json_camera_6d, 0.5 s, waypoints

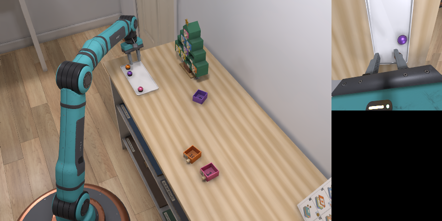R -169 -275 2037, 11 76 64, -83 43 -36, 40. Base. Camera 1322, -3 -70 -71
{"arm": {"position": [-0.169, -0.275, 2.037], "rotation": [0.552, 0.489, -0.676, -0.826, 0.430, -0.363], "gripper": 0.040}, "base": [0.000, 0.000, 0.000]}

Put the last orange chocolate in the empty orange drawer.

{"arm": {"position": [-0.215, -0.276, 2.046], "rotation": [0.323, 0.670, -0.668, -0.946, 0.253, -0.204], "gripper": 0.040}, "base": [0.000, 0.000, 0.000]}
